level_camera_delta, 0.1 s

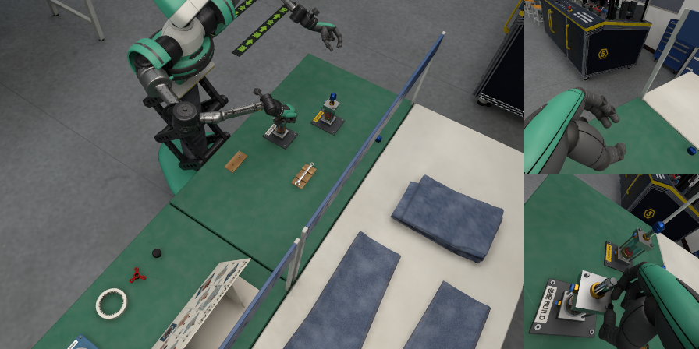R 117 1442 1213, -1 100 0, 81 1 59, 7, tips 18 31 106, 18 62 108, 7 44 72, -10 41 61, -22 39 56. L 351 1304 1550, 43 67 -61, -82 -1 -58, 30, tips 15 -24 124, 24 -69 125, 6 -70 125, -10 -40 66, -21 -40 59. Base. Camera 1574, 1 84 55, 100 -2 0

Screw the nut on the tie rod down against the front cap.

R501504501501461500499t500500500i500500500m500500502r500500502l500500503 L500500500500500500501t499500500i500500500m500500500r500500500l500500500 B500500500
